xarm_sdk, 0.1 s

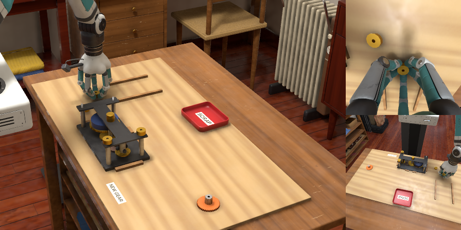R 480 353 791, -1 0 -100, 76 65 -1, 18, tips 0 -19 146, 17 -6 146, 10 13 146, -9 13 146, -17 -6 146. Base. Camera -70 -1248 1748, 39 75 -53, 89 -46 1
arm.set_servo_cartesian([480.3, 352.8, 790.6, -179.6, -0.1, 130.5])
arm.set_gripper_position(98)
arm.move_thumb(0.0, -18.5, 146.1)
arm.move_index(17.4, -5.8, 146.1)
arm.move_middle(10.3, 13.2, 145.5)
arm.move_ring(-9.3, 13.2, 145.5)
arm.move_little(-17.0, -5.7, 145.7)
base.move(0.0, 0.0, 0.0)

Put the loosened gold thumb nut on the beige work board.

arm.set_servo_cartesian([480.1, 352.8, 786.4, -179.7, 0.4, 130.0])
arm.set_gripper_position(21)
arm.move_thumb(0.0, -15.5, 144.1)
arm.move_index(12.4, -4.8, 144.1)
arm.move_middle(7.3, 10.2, 143.5)
arm.move_ring(-6.3, 10.2, 143.5)
arm.move_little(-12.0, -4.7, 143.7)
base.move(-0.1, -0.1, 0.0)
